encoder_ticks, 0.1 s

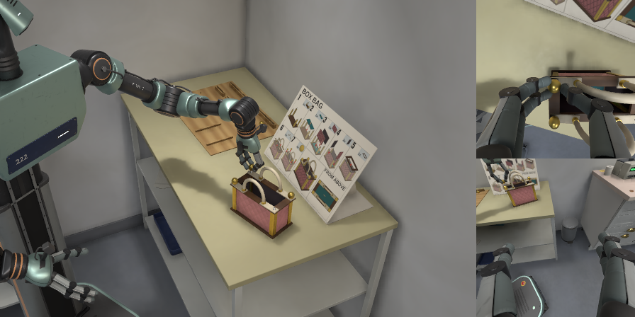R joints -21 46 137 70 -48 60, 412 -152 216, 50 71 -50, 82 -58 0, 126, tips 0 -75 146, 12 74 147, -12 74 147. L joints 14 47 98 38 -107 170, 466 503 150, 4 17 -98, 98 -22 0, 11, tips 0 15 145, 12 -14 146, -12 -12 146. Torso joints 804. Base. Camera 1192 -638 1251, -44 65 -62, 82 57 1
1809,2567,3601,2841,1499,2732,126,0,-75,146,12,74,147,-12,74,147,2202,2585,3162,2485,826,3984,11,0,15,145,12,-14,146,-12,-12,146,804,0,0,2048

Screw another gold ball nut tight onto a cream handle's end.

1809,2567,3601,2841,1499,2732,126,0,-75,146,12,74,147,-12,74,147,2198,2578,3156,2477,835,3980,0,0,7,142,12,-6,143,-12,-7,144,804,0,0,2048
